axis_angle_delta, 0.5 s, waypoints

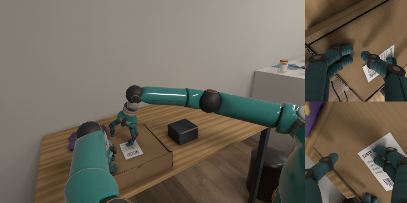R 751 -20 917, 40 11 -91, -87 -26 -41, 66, tips 0 -42 146, 12 41 147, -12 41 147. L 689 103 901, 26 -41 -88, 46 -75 48, 13, tips 0 17 145, 12 -13 145, -12 -13 145. Base. Camera 248 439 1362, 52 -76 -39, -84 -53 -9

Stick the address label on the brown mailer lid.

right position: -0.4 0.4 -0.5; rotation: 0.73 0.02 -0.69 0.7; gripper: 7.3; thumb: 0.0 0.0 0.0; index: 0.0 0.9 0.1; middle: 0.0 0.4 0.1
left position: 0.1 -0.1 -0.8; rotation: -0.11 0.95 -0.30 0.3; gripper: 2.2; thumb: 0.0 -0.1 0.0; index: 0.0 -1.0 0.4; middle: 0.0 -0.8 0.4
